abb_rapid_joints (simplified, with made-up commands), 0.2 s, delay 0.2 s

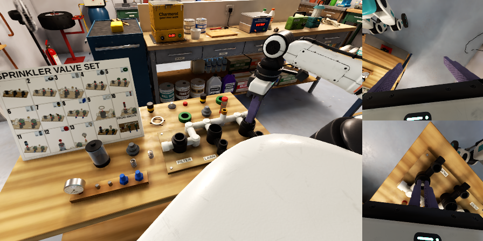R joints 103 118 -95 111 87 -98 -7, 220 -582 91, 0 0 -100, 0 100 0, 10. L joints 2 122 19 95 125 -105 15, 346 440 338, 0 0 -100, 0 100 0, 128. Torso joints 373. Base. Head -50 42. Camera 124 -64 489, 48 -57 -67, -77 -64 0
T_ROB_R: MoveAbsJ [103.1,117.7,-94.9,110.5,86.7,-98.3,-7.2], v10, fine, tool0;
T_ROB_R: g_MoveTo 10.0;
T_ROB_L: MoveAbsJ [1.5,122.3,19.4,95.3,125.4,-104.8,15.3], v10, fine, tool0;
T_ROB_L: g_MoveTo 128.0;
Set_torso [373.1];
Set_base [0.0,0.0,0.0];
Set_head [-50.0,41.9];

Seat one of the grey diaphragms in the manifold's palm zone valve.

T_ROB_R: MoveAbsJ [102.9,117.9,-95.2,110.7,86.6,-97.7,-7.2], v10, fine, tool0;
T_ROB_R: g_MoveTo 30.0;
Set_head [-49.9,41.9];
